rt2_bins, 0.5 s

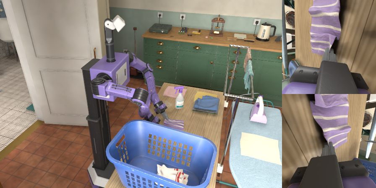R 466 -59 822, 68 1 -73, 73 0 68, 3. L 470 105 823, 65 -25 -72, -73 4 -68, 3. Base. Camera 761 -1435 2032, -27 80 -53, 95 31 -1

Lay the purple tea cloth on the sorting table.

0 125 117 128 127 129 124 242 126 144 127 129 128 134 241 128 128 128
